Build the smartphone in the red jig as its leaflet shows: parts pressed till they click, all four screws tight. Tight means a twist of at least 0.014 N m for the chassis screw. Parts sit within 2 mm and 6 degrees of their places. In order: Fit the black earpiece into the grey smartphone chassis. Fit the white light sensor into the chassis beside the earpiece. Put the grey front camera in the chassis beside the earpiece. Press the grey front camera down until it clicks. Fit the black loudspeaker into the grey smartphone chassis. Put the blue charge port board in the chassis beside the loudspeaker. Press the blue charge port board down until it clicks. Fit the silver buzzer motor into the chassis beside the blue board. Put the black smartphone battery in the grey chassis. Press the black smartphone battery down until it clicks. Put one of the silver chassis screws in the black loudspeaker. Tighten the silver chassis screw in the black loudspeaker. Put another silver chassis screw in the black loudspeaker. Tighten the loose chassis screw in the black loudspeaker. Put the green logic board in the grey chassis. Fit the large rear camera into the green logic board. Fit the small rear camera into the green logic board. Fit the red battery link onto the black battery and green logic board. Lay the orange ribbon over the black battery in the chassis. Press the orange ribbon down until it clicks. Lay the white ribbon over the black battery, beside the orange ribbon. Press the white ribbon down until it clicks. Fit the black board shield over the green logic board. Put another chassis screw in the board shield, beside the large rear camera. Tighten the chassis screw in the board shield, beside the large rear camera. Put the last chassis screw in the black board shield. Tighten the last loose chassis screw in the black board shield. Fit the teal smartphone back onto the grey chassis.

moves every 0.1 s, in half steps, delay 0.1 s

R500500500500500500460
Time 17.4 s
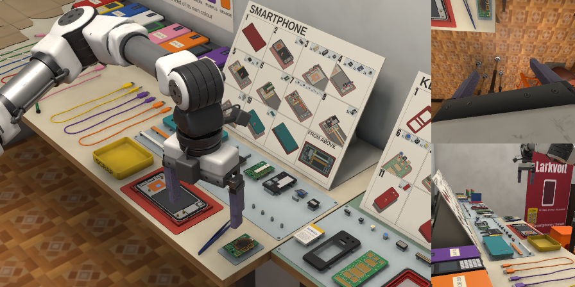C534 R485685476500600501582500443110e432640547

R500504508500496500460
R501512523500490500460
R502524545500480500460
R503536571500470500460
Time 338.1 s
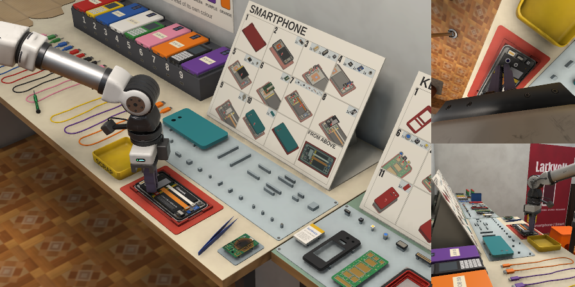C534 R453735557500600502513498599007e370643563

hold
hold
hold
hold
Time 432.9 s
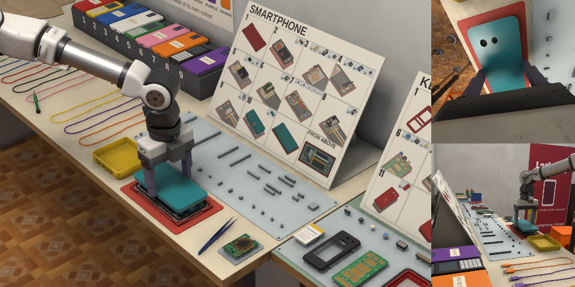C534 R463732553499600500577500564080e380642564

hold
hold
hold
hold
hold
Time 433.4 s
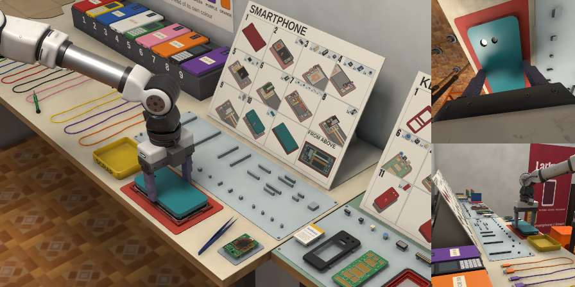C534 R463733553499600500577501564080e380642564

hold
R499502499
R496504499497500500500
R496508499
R500512500
R501514499
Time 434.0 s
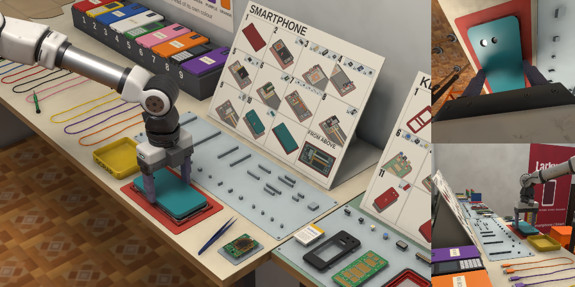C534 R463735553499600499577501564080e380643564

R500514500
hold
R497508500499500501500
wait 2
R499516499
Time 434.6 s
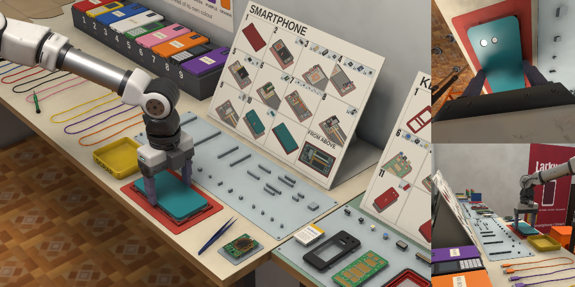C534 R463735553500600499577501564080e380644564

R499522499
R499524499
hold
hold
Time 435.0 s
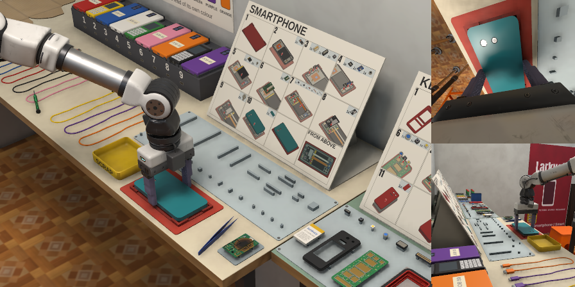C534 R463736553500600499577501564080e380644564

R497512500499500501510
R499502499499500501505
R499500499
hold
hold
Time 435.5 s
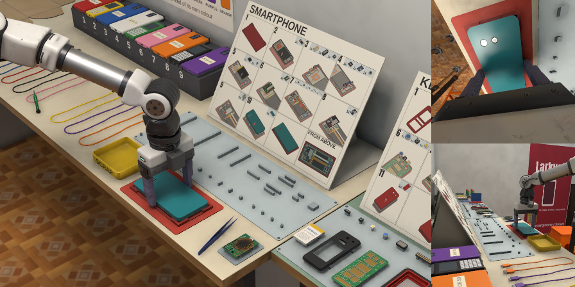C534 R463736553499600499577501564085e380644564

hold
R500498500
R499492501
R499482501
R500474500
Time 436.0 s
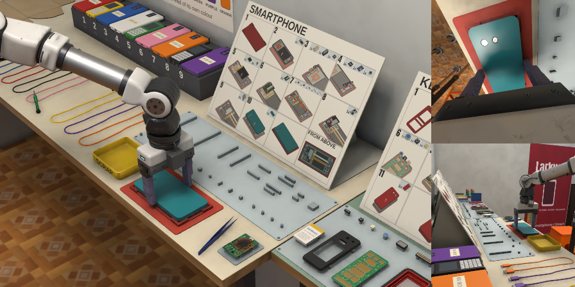C534 R463735553499600499577502564085e380644564

R501480499
R500490500
hold
hold
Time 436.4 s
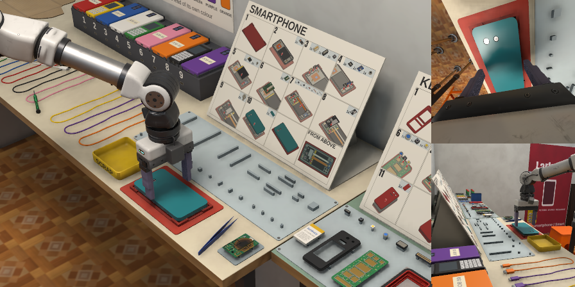C534 R463731553499600499577502564085e379642564

hold
R501490499
R500474500
R500450500
R500430500
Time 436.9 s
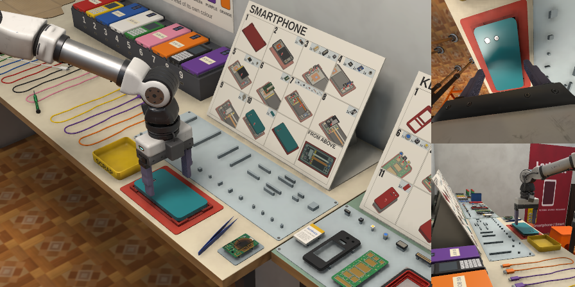C534 R463728553499600499577502564085e379640563

R499420499e483478492
R499420499e480490495
R500438500
R499460501
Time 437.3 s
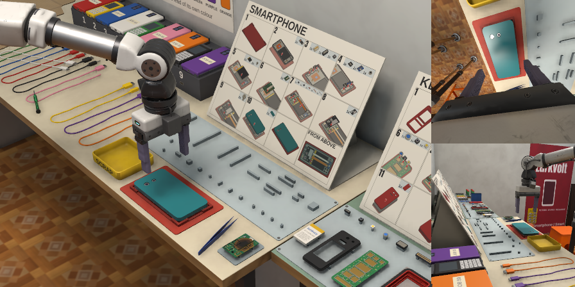C534 R463712552499600499577501564085e375636562

R499482501
R500494500
hold
hold
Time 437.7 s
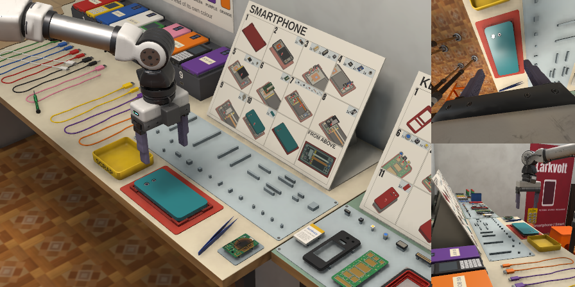C534 R462709553499600499577501564085e375634561

hold
hold
hold
hold
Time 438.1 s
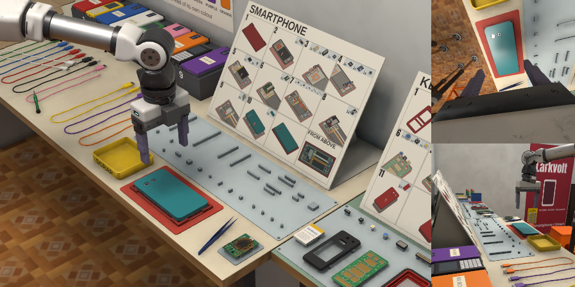C534 R462709553499600499577502564085e375634561

hold
hold
hold
hold
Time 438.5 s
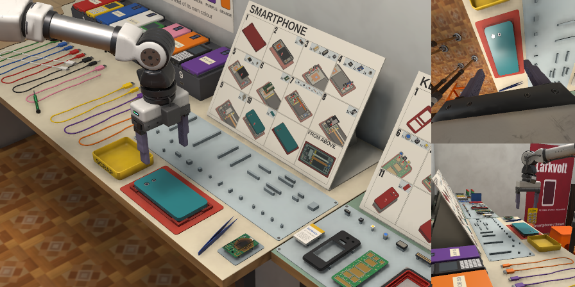C534 R462709553499600499577502564085e375634561

done
